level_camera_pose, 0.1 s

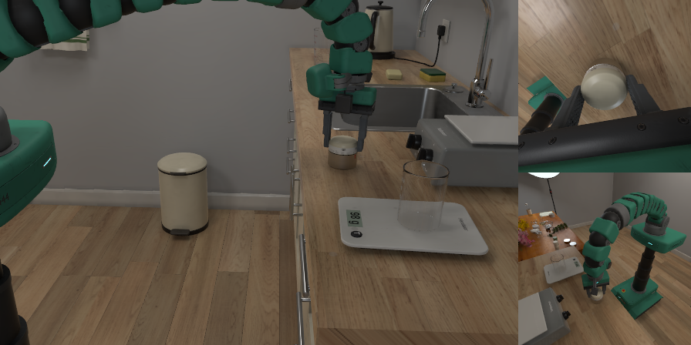R 185 366 1038, 0 100 0, 94 0 -35, 61. Camera 417, 0 39 92, 100 -1 0
R546592509500600500594500465061

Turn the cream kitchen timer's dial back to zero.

R546594509499600500598501479051
